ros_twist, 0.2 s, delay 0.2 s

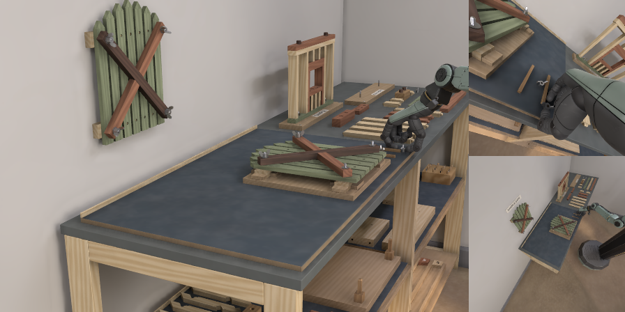R 395 -401 10, 0 0 -100, 85 -53 0, 10, tips 22 35 129, 24 76 131, 8 53 90, -14 49 80. Base. Camera 725 1496 580, 9 -95 -29, -100 -8 -2

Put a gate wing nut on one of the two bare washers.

twist: {linear: {x: 0.000, y: 0.000, z: 0.000}, angular: {x: 0.00, y: 0.00, z: 0.00}}
gripper: {position: 0.005}
thumb: {thumb_x: 0.000, thumb_y: 0.023, thumb_z: 0.001}
index: {index_x: 0.001, index_y: -0.017, index_z: -0.005}
middle: {middle_x: 0.000, middle_y: 0.000, middle_z: 0.000}
ring: {ring_x: 0.000, ring_y: 0.000, ring_z: 0.000}
cmd_vel: {linear: {x: 0.000, y: 0.000}, angular: {z: 0.00}}
